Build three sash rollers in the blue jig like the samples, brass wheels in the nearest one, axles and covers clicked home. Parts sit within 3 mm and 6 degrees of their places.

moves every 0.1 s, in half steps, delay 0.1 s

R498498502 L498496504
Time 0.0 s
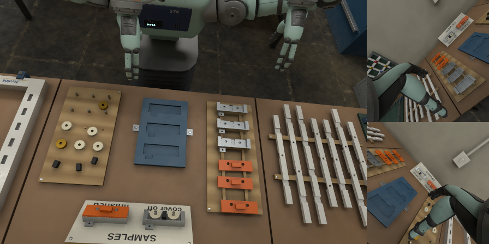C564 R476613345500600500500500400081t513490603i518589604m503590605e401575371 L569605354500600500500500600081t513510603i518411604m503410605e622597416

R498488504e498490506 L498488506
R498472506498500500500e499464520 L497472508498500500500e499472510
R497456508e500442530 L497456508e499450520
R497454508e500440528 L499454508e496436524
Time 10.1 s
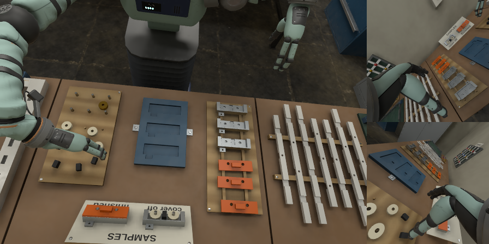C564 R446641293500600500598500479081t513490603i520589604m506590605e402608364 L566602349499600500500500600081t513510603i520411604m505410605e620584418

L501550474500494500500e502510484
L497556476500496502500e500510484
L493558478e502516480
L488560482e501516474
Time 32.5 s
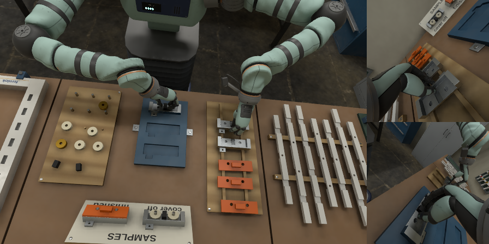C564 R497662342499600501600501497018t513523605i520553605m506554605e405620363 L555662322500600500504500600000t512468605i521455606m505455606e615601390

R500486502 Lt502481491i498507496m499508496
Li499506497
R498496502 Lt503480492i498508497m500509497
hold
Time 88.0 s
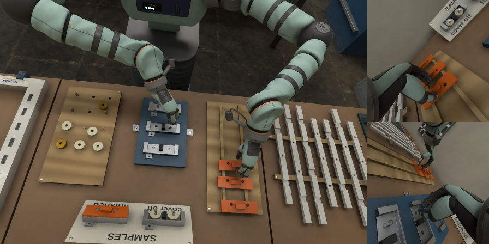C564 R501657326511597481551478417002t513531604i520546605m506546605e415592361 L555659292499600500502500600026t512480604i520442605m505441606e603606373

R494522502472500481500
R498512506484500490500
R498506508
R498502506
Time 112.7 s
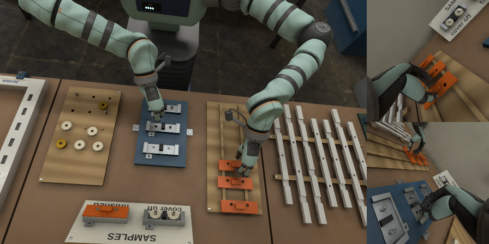C564 R491653328502600496534495406000t513533604i521545605m505546604e414579365 L555659292499600500502500600026t512480604i520442605m505441606e603606373

hold
hold
R496498502
hold
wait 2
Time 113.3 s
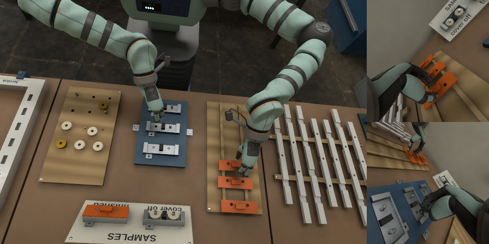C564 R490654328502600496534495406000t513533604i521545605m505546604e414580365 L555659292499600500502500600026t512480604i520442605m505441606e603606373

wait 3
R494512502476500493500
R490526500452500485500
R492532500448500481500
R494530500454500483500
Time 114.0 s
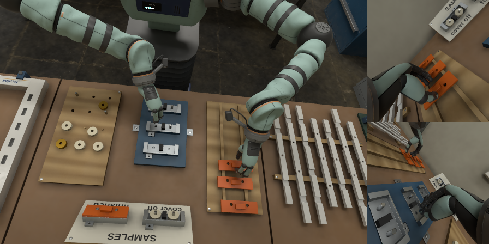C564 R490656327505599484534483407000t513533604i521545605m505546604e412585364 L555659292499600500502500600026t512480604i520442605m505441606e603606373

R496522504468500487500
R498514506482500494500
R498506506492500498500
R498502508
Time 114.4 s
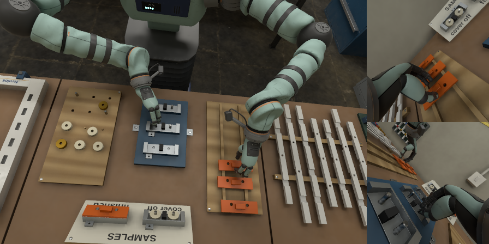C564 R489662326516589456530453417000t513533604i521545605m505546604e409599362 L554659292499600500502500600026t512480604i520442605m505441606e603606373

R496500506504500500500
R498498502510500504500
R500494496524500511500
R502494490540500515500e520436504
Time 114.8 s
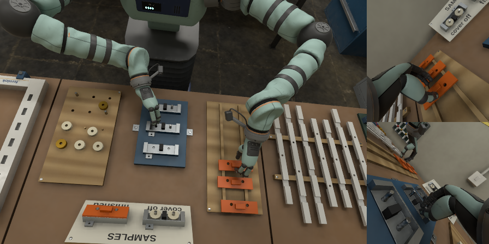C564 R489662327515590458531456416000t513533604i521545605m505546604e409599362 L555659292499600500502500600026t512480604i520442605m505441606e603606373

R504494488546500515500t500503499
R506492488544500515500
R502494492534500513500
R500496494524500509500
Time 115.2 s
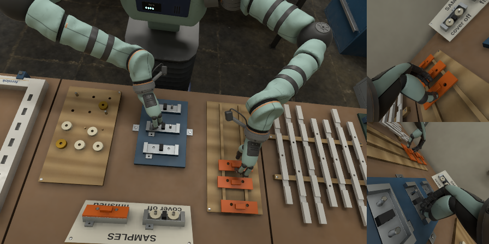C564 R490662325504599488534487407000t513534604i521544605m505546604e414586363 L555659292499600500502500600026t512480604i520442605m505441606e603606373

R500496498514500504500
hold
hold
hold
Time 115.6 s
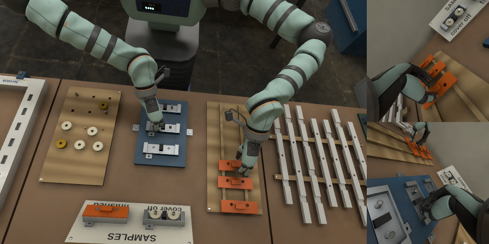C564 R490662324500600500534500406000t513534604i520544605m505546604e417583363 L555659292499600500502500600026t512480604i520442605m505441606e603606373

Rt500501500i499499500m500499500
R498498502t500497500i499504500m501503500
Rt500491501i500509501m501508501
Rt500490501i501510500m501509501
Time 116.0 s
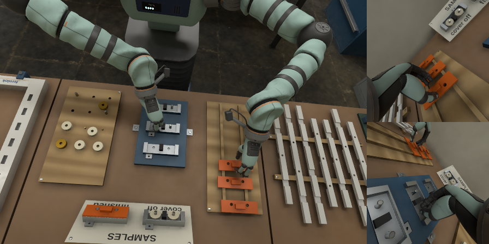C564 R490662324500600500534500406001t513533604i520545605m505547605e417583363 L555659292499600500502500600026t512480604i520442605m505441606e603606373

R498492502i500509500m500508501
R498484502i500504500m500504500
R498478502504500500500
R500478500508500502500
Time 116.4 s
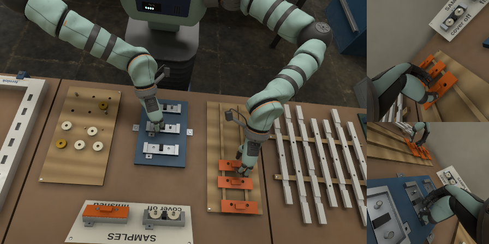C564 R490661324500600500534500406019t513524605i520555605m505556605e417583363 L555659292499600500502500600026t512480604i520442605m505441606e603606373

R504486484512500504500
R509494470512500504500
R507504478508500502500
R500512492
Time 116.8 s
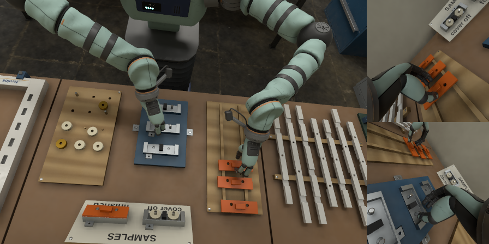C564 R491658322498600507534507406020t513523605i520555606m506556605e420581363 L555659292499600500502500600026t512480604i520442605m505441606e603606373

R496514500e506508496
R496514502
R496518502
R496522500t499501500
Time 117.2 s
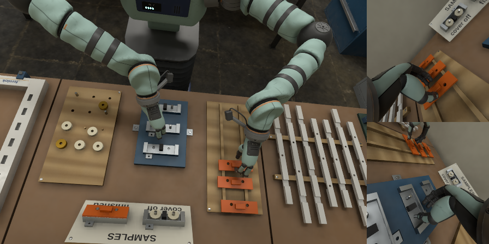C564 R491660320497600509534509406021t513522605i520555606m506556605e421582362 L555658292499600500502500600026t512480604i520442605m505441606e603606373

R496522498
hold
hold
Rt500502500
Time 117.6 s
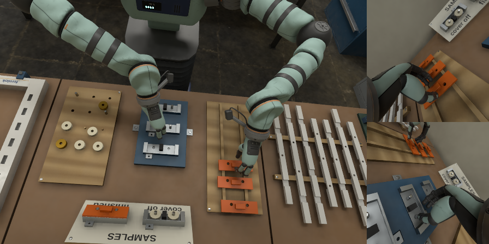C564 R492660320497600509534510407021t512522604i520555606m506556605e422583362 L555658292499600500502500600026t512480604i520442605m505441606e602606373

R494518500t500499500i500498500m500498500
R496506502t501503499i500497499
R496490504t501505499i499496499m500498499
R498478504
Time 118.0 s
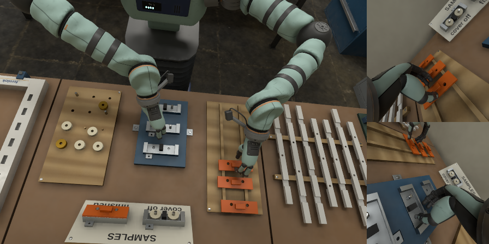C564 R491660320497599510534511407020t513522604i520554605m506555605e422583362 L555659292499600500502500600026t512480604i520442605m505441606e602607373

R494468506
R470476519498498500500m500499500
R441490531496496500500
R419496536496494498500t499497502i501502501m500502501
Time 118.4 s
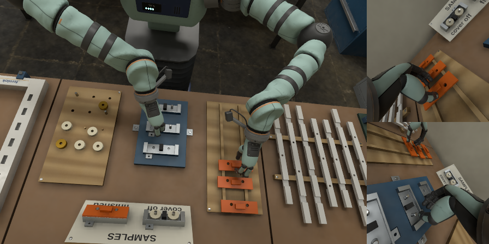C564 R489656321497600509534509407014t514526603i519551605m505554604e418579364 L555659292499600500502500600026t512480604i520442605m505441606e603606373

R409498540498494498500t499500500i501500500m499500500
R407500542498492500500t499499501i501502500m500500501
R407500544498492500500i500501500
R409498544498492498500e415504558
